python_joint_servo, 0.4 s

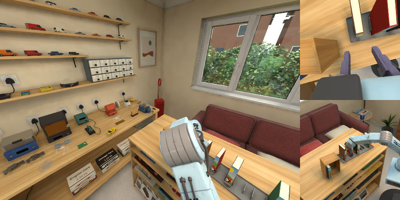R joints -54 43 -52 99 13 34 22, 630 131 218, 44 -25 -86, -51 -86 -1, 49. Torso joints 539. Base. Camera 26 218 761, 85 33 -41, 37 -93 0
arm.servo_j([-0.940, 0.750, -0.905, 1.733, 0.225, 0.600, 0.387])
arm.gripper.move(0.049)
torso.move(0.539)
base.move(0.000, 0.000, 0.000)

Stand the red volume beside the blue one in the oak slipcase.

arm.servo_j([-0.783, 0.639, -0.815, 1.914, 0.274, 0.392, 0.278])
arm.gripper.move(0.053)
